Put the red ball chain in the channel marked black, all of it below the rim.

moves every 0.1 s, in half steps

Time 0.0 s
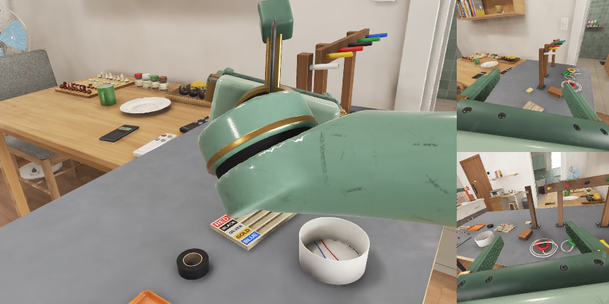C525 R649548427404508528527495596110e739532350 L516530355515507599595526484110e574513274

L500500500500500500496
L503502501497498499500
L508506503493496498490
L516516507485494495500
L525530509476490492489
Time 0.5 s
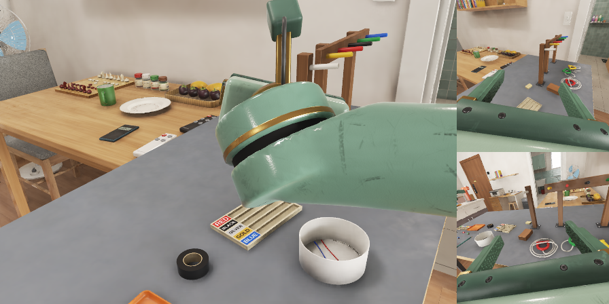C525 R649548427404508528527495596110e739532350 L518533356512514598596522485085e576513273

L530538510470488490500
L532544509468488491490
L530548510468488491500
L530552510468486491490
L530556510468486491500
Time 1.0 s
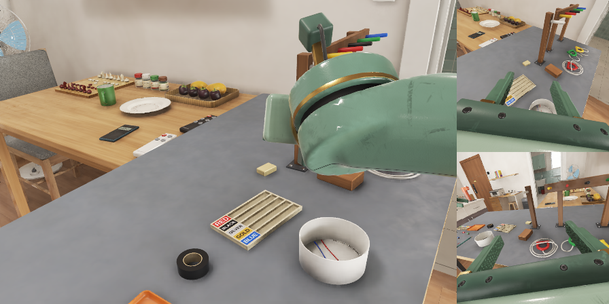C525 R649548427404508528527495596110e739532350 L526545359503541591599510492065e582509268

L527558509468486491489
L526560507468486489500
L524562508468486489490e491496499
L524562508468488491500e490504506
L523562508468488491492e487510511
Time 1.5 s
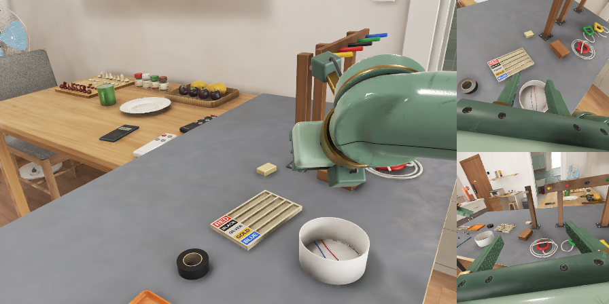C525 R649548427404508528527495596110e739532350 L533562362498565576600500503036e581508267

L520562507468486489500
L517562506466486490500
L517562504466486490500
L515560505468486489500
L513558506468486491500
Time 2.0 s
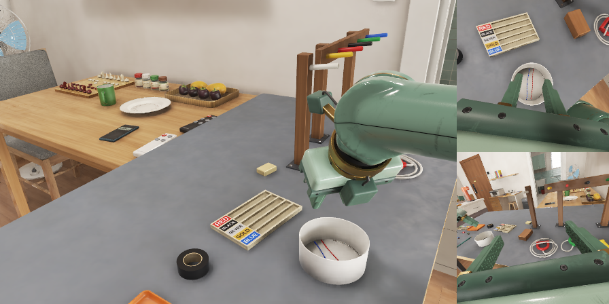C525 R649548427404508528527495596110e739532350 L538578363497584554598493516036e577513273

L511554506468486491500
L506546504471488492500
L503534503476490492500
L501522502481494495500
L501514502488496496500
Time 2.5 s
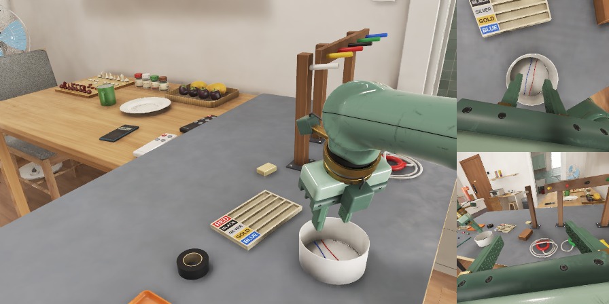C525 R649548427404508528527495596110e739532350 L539588364499594534596492526036e570519282

hold
hold
L500500500
Le488494498
L501500502e460476492
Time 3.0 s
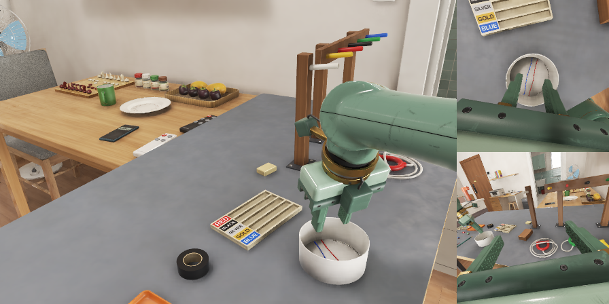C525 R649548427404508528527495596110e739532350 L539589365499594533596491527036e569519283

Le437460488
Le429452494
Le429450500
L503498501e431450506
Le436452512
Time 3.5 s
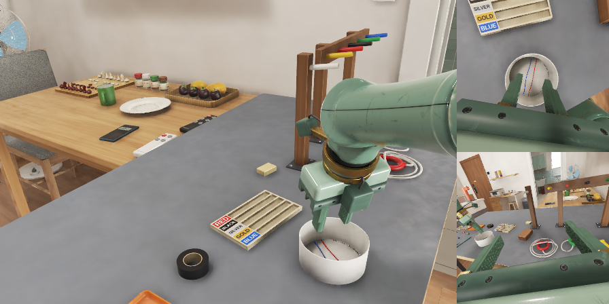C525 R649548427404508528527495596110e739532350 L539589365499595533596492527036e551507282

hold
hold
hold
L503506507496502495473
L506514515493504488500e472500533
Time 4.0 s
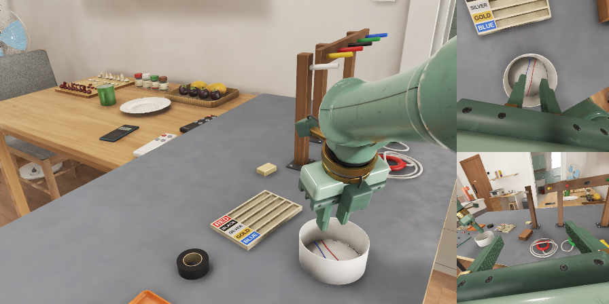C525 R649548427404508528527495596110e739532350 L540590366502595531596490526010e546503284

L506522521488506481500e464504551
L505528524484506476500
L507534523483506472500
L505536519483506472500
L503538512485508472500
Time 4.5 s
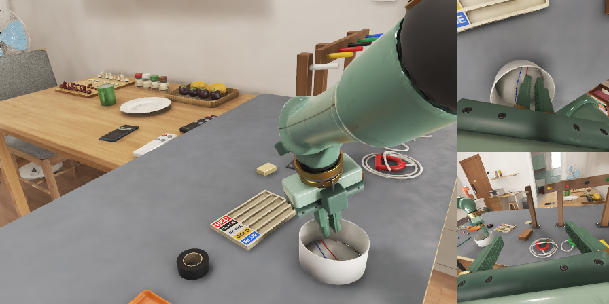C525 R649548427404508528527495596110e739532350 L541599371525595517593472524009e539507299

L501538508485508474500
L502530506489504483500
L503520503494502491500
L502516499
L499514498
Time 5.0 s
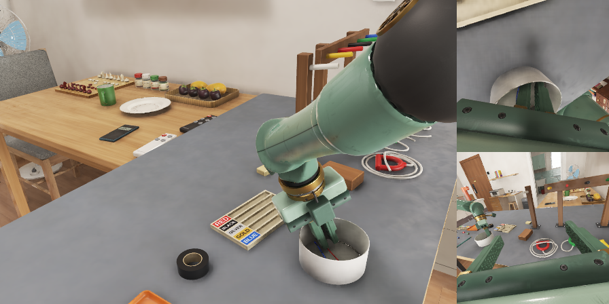C525 R649548427404508528527495596110e739532350 L541605372536593509590463523009e539512310

L500510500500500500500
L500504500
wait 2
L500500500
L500496500
hold
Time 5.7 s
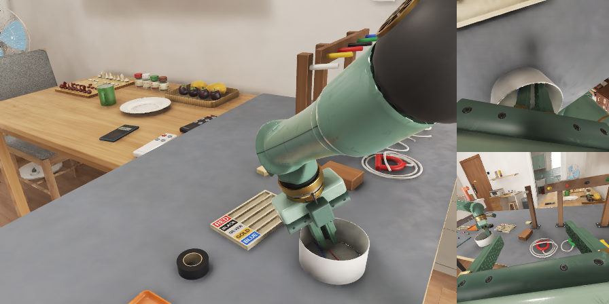C525 R649548427404508528527495596110e739532350 L541606372536593509590462523009e539513310

hold
hold
L495502498495500510500
L490504497494500522500
L493502498493500531500
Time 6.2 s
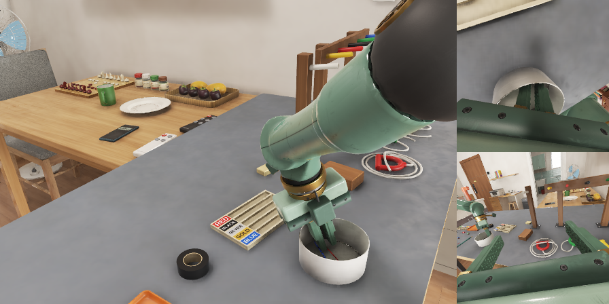C525 R649548427404508528527495596110e739532350 L540606372529595507592470524009e539512310

L499502498491500536500
L502504499491500538500
L501504502492500535500
L501504502494500522500
L500506500
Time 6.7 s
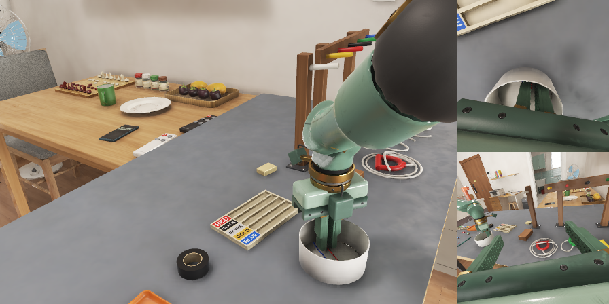C525 R649548427404508528527495596110e739532350 L540607372501600500597499525009e539513311

hold
hold
L500502500500500500491
hold
hold
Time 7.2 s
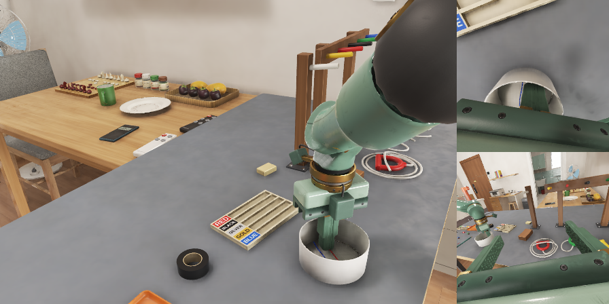C525 R649548427404508528527495596110e739532350 L540607372500600500597500525000e540513311

L501490497504500499500
L500476496510500498500
L501454487522498496500
L505436479532498494500
L506426476536498494500
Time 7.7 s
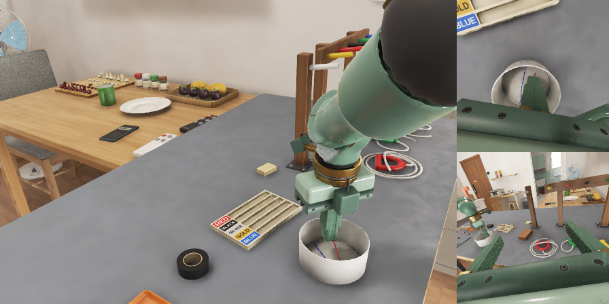C525 R649548427404508527527495596110e739532350 L541598369502599514596494526000e537505300

L506422478536498494500
L507414480526500494500
L507410484
L504428494504500499500
L502454499
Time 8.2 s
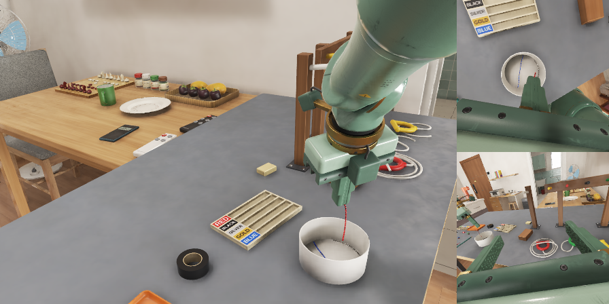C525 R649548427404508528527495596110e739532350 L542577365505595532596486525000e533486286

L500478500
hold
hold
hold
hold
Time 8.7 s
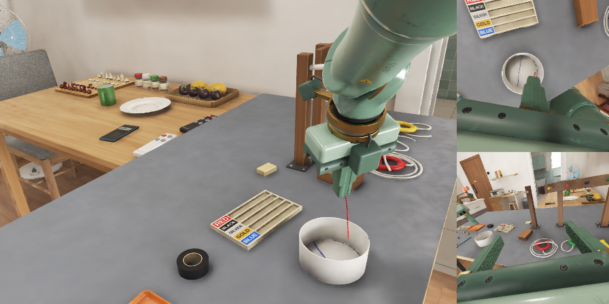C525 R649548427404508528527495596110e739532350 L542575365506595532596486525000e533485285

hold
hold
hold
hold
hold
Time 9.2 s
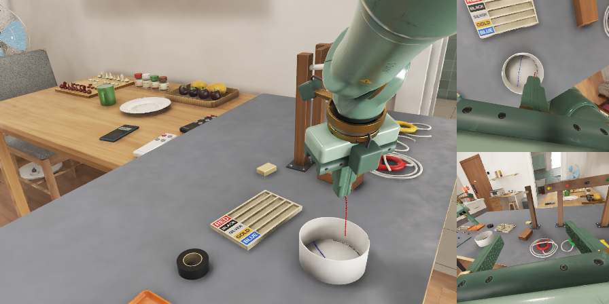C525 R649548427404508528527495596110e739532350 L542575365506595532596486525000e533485285

hold
hold
hold
hold
hold
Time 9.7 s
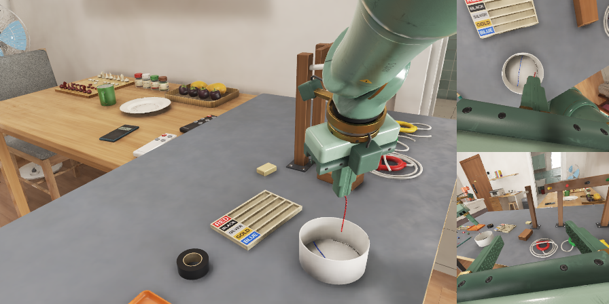C525 R649548427404508528527495596110e739532350 L542575365506595532596486525000e533485285

hold
hold
hold
L497500503501504502500
L490500508500508504500
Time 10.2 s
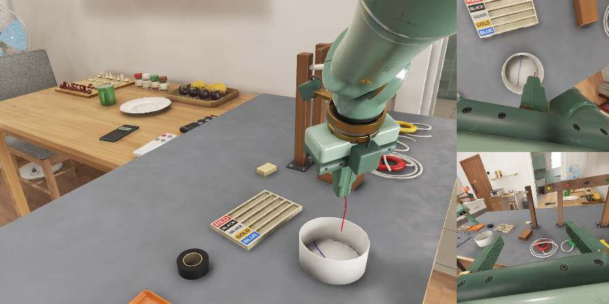C525 R649548427404508528527495596110e739532350 L542575365505594532596486524000e533485286

L481500516498514507500e475484529
L471500524499522509500e469480540
L466500533500528511500e467480547
L463500536501530513500
L459500538500532515500
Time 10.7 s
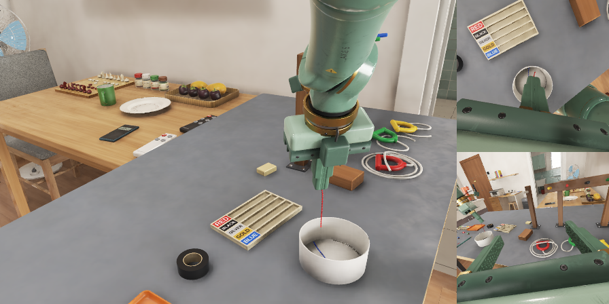C525 R649548427404508528527495596110e739532350 L534575372503595531600495504000e525480296

L458502536500532515500
L456502537500532515500
L458504536500532515500
L458504536501532514500
L459506533501532514500
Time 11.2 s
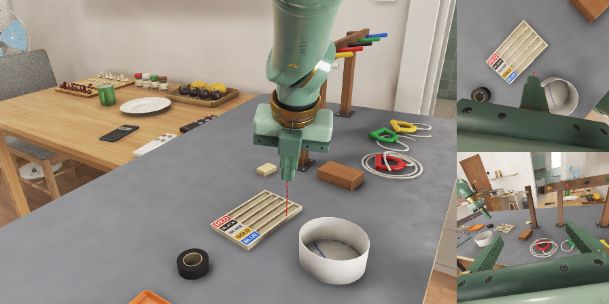C525 R649548427404508528527495596110e739532350 L523576381499595530596509474000e522482306

L457508534500532515500
L457510534500532515500
L460514535500532515500
L461516532500532515500
L465518531501530514500
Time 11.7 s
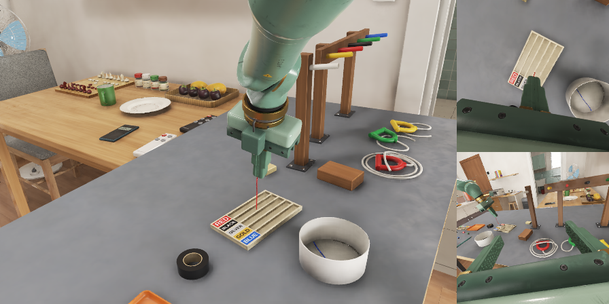C525 R649548427404508528527495596110e739532350 L512580390496595530582521447000e523490312

L467520526501528513500
L474520521500522511500
L480518514502516510500
L490514508500512506500
L495508504500508504500
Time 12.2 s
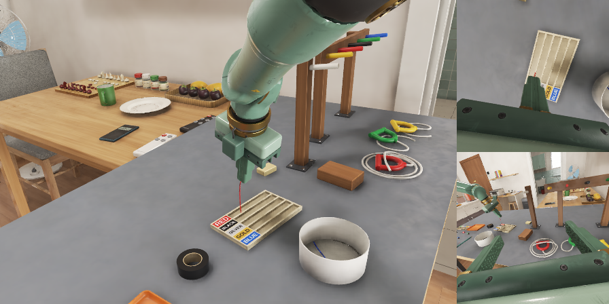C525 R649548427404508528527495596110e739532350 L506585395493595532569527433000e525496317

L498504501
hold
hold
hold
hold
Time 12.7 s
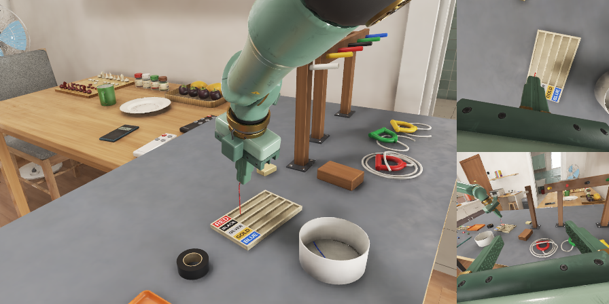C525 R649548427404508528527495596110e739532350 L505585396493595532567528432000e526496318

hold
hold
hold
hold
hold
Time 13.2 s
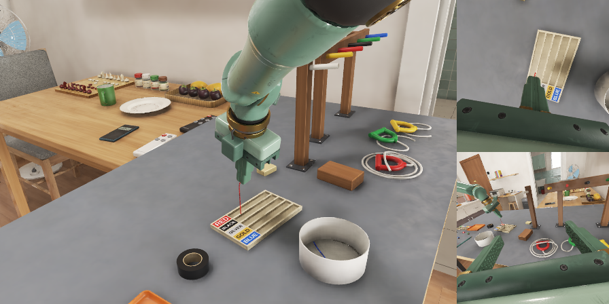C525 R649548427404508528527495596110e739532350 L505585396493595532567528432000e526496318

hold
hold
hold
hold
hold
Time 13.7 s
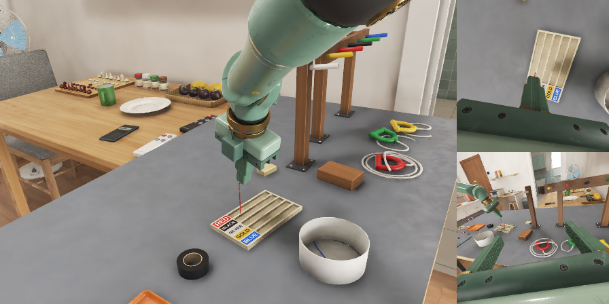C525 R649548427404508528527495596110e739532350 L505585396493595532568528432000e526496318

hold
hold
hold
hold
hold
hold
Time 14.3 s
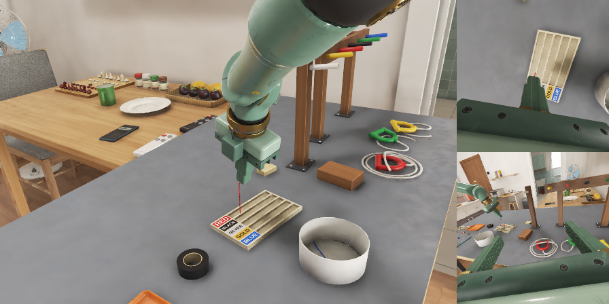C525 R649548427404508528527495596110e739532350 L505585396493595532568528432000e526496318

hold
hold
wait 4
L500506500
L501514502
L506526509
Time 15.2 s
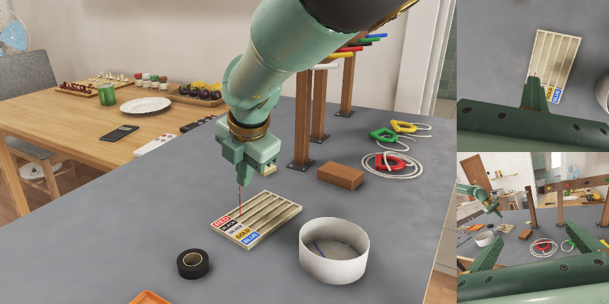C525 R649548427404508528527495596110e739532350 L505587396493595532567528432000e526497318

L512534515
L520538518497500499500
L523534521493498498500
L525532525490498497500
L525532525488498498500
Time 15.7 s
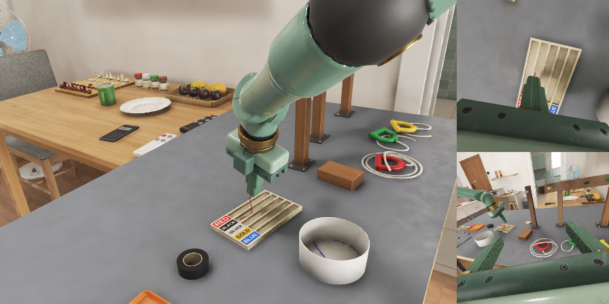C525 R649548427404508528527495596110e739532350 L511597402494596527568523431000e531505326

L527530524488498498500
L527528524488498496500
L524526523488500498500
L521522520491500499500
L516516513493500498500
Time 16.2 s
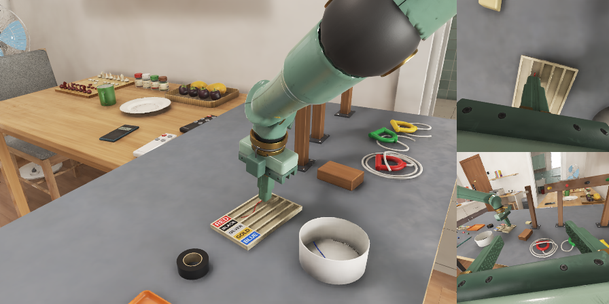C525 R649548427404508528527495596110e739532350 L517604407496598517569515430000e536511338

L509510507
hold
L501500502
hold
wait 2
L501500497500500500514
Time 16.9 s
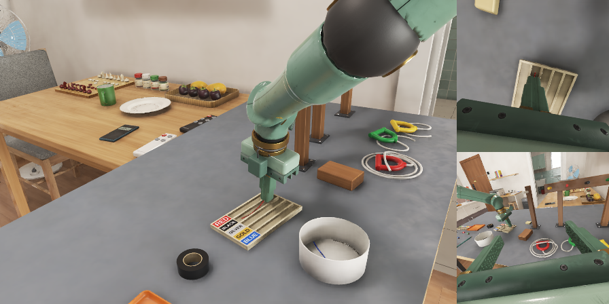C525 R649548427404508528527495596110e739532350 L518605408496599516569514429000e537512341

hold
L500500500
hold
L500496500500500500510
L500484500503500501500
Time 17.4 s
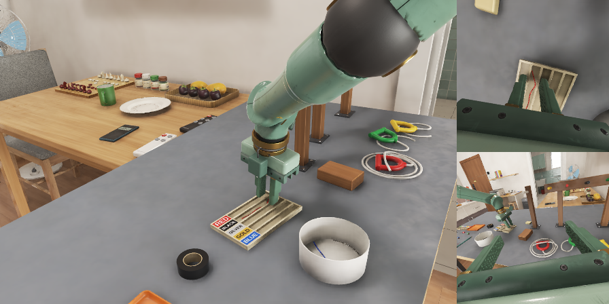C525 R649548427404508528527495596110e739532350 L518604408496599516569514429024e537512340

L501466497507500502530
L502440493512500502500
L503422486514502503517
L505414479517502504500e463452427
L506422476516502502500
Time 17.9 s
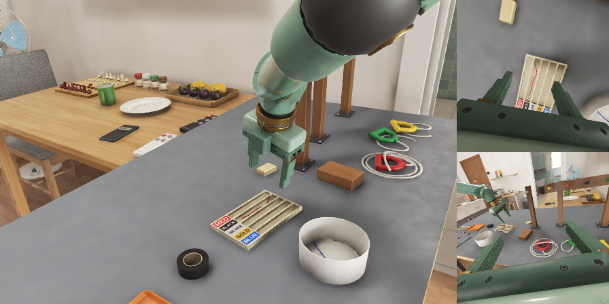C525 R649548427404508527527495596110e739532350 L518587405493596528568525431070e529503327

L505442481512502502500
L504466488
L500486496502500499500
L500496500
hold
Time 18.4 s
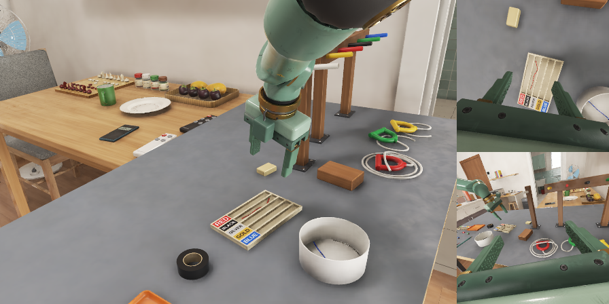C525 R649548427404508528527495596110e739532350 L519580403493595532568528432070e526497320

hold
hold
hold
hold
hold
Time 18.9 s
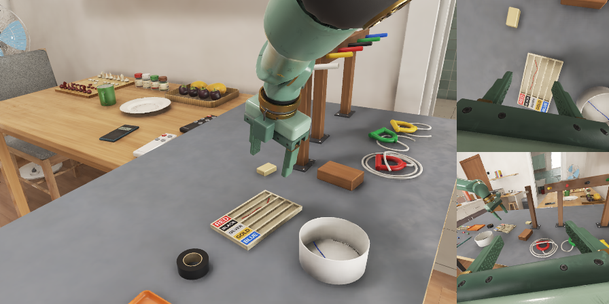C525 R649548427404508528527495596110e739532350 L519580403493595532568528432070e526497320

hold
hold
hold
hold
hold
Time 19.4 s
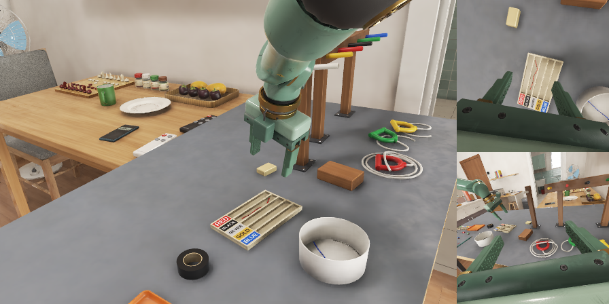C525 R649548427404508528527495596110e739532350 L519580403493595532568528432070e526497320

done
